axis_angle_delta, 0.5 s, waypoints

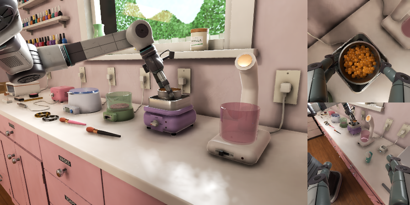R 568 -5 300, -9 82 -56, 99 13 4, 126, tips 0 -75 146, 12 74 147, -12 74 147. L 432 663 137, 43 0 -90, 1 -100 0, 83, tips 0 52 145, 12 -47 147, -12 -47 146. Camera 313 -70 272, 8 97 -23, 100 -9 -3

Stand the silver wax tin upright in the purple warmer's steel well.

right position: 0.0 0.0 0.0
left position: 0.0 -0.1 0.1; rotation: -0.67 -0.63 -0.39 0.1; gripper: 10.2; thumb: 0.0 0.9 0.0; index: 0.0 -1.1 0.0; middle: 0.0 -1.1 0.0
